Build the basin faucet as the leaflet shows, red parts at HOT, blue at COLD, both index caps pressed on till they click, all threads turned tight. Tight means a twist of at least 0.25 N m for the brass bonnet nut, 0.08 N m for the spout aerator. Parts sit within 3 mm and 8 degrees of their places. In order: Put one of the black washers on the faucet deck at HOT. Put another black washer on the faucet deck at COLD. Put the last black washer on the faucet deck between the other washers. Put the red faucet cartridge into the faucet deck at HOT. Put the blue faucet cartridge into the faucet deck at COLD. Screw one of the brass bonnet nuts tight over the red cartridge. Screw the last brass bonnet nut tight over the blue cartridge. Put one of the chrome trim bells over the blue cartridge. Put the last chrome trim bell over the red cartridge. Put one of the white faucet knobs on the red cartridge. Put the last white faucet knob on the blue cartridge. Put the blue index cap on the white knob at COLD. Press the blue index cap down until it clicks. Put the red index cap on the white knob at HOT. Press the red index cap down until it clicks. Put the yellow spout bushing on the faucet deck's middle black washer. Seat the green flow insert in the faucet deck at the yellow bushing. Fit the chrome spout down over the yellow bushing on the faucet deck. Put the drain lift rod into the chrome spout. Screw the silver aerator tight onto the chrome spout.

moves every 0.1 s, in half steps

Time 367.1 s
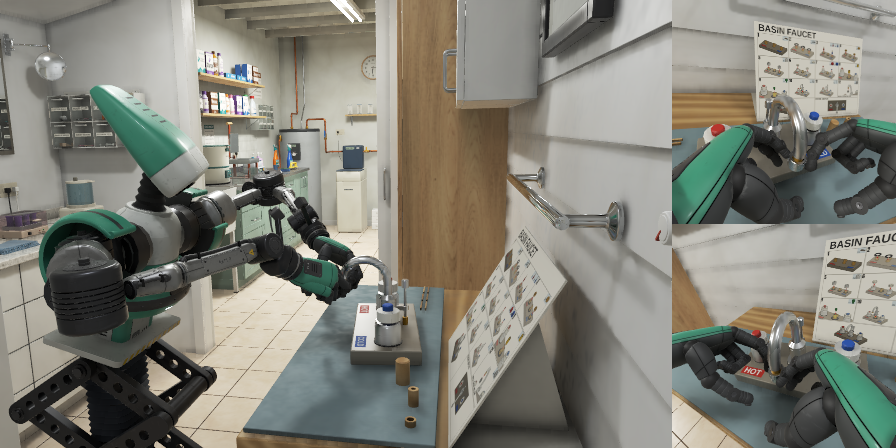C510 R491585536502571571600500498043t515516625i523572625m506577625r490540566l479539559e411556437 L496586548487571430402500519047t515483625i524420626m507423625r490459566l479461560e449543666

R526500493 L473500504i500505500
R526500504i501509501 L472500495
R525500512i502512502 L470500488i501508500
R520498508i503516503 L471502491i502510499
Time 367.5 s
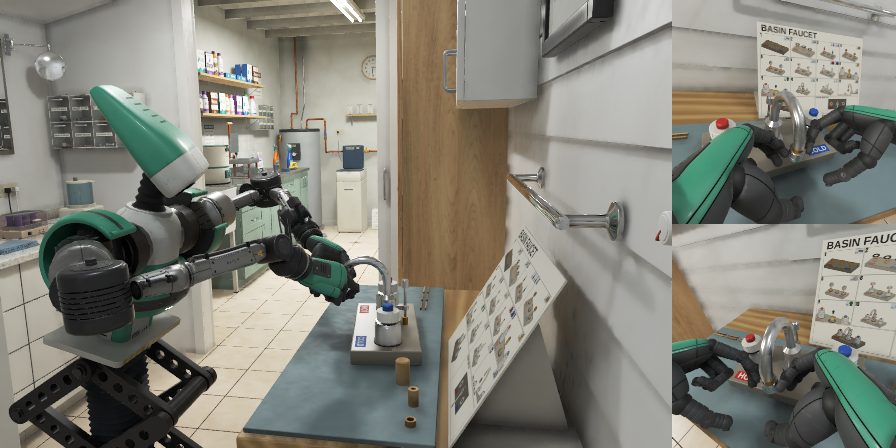C510 R496585534502571570600500497039t515517625i521564622m506577625r490540566l479539559e414556439 L492586550488571430401501517048t515483625i521417626m507423625r490459566l479461560e447544668

R513498501i504521503 L477502497i503511499
R490502483i502508500 L509502514i501502500
R464500477i499497500 L536500523i500497501
R451498498i499494500 L547498501e512484485
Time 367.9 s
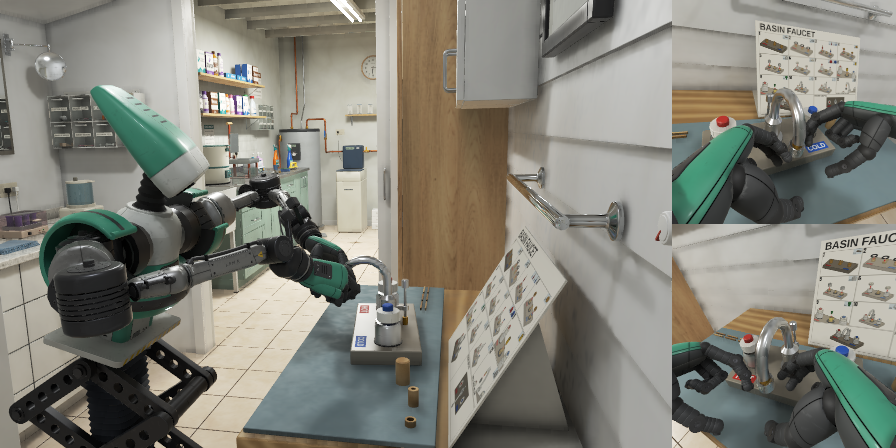C510 R495585533502571571600500498048t515517625i525583625m506577625r490540566l479539559e411557437 L493586551487571430402500519044t515483625i524426625m507423625r490459566l479461560e446545670

R456498523i499494500 L542498476i500497500e532480470
R480498529 L521500470e529482471
R503500519 L500502485e511494487
R515500500 L486500503e493500506
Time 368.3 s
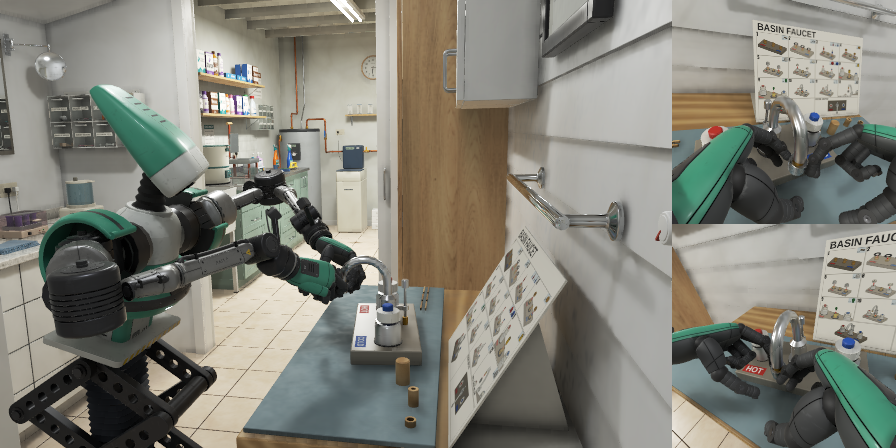C510 R490585536502571571600500498044t515516625i524575625m506577625r490540566l479539559e411556437 L498586547486571431402500519045t515483625i524423625m507423625r490459566l479461560e450542665

R517500490e502498501 L480498513e485510516
R522500487i500505500 L476498512i500503500
R526498493 L473498504
R525502503i501508501 L470502494i500507500
